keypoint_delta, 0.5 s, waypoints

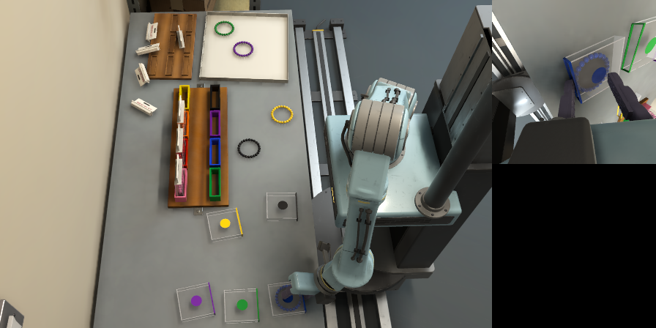R 142 1265 425, -45 89 -5, -88 -46 -11, 46. Base. Camera 1281, 0 85 53, 100 0 0

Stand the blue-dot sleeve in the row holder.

R544531505388436485457435493 B500500500
